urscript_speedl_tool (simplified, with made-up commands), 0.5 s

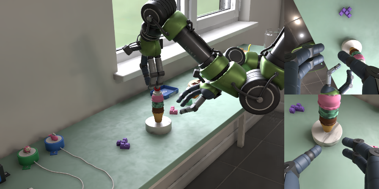R 123 486 1066, -77 62 13, 3 -17 98, 38, tips 0 -27 146, 12 27 147, -12 27 147. L 10 347 945, 0 100 -2, -40 2 92, 24, tips 0 20 144, 12 -22 146, -12 -22 146. Camera 573, -2 38 93, 100 5 0

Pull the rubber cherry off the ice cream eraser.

right: speedl(in_tool([0.000, -0.001, 0.000, 0.00, 0.00, -0.01]), a=5)
right: rq_move(174)
right: set_thumb([0.000, 0.000, 0.000])
right: set_index([0.000, 0.000, 0.000])
right: set_middle([0.000, 0.000, 0.000])
left: speedl(in_tool([-0.081, 0.154, -0.002, 0.03, -0.02, 0.12]), a=5)
left: rq_move(193)
left: set_thumb([0.000, 0.007, 0.002])
left: set_index([0.000, -0.005, 0.001])
left: set_middle([0.000, -0.005, 0.001])
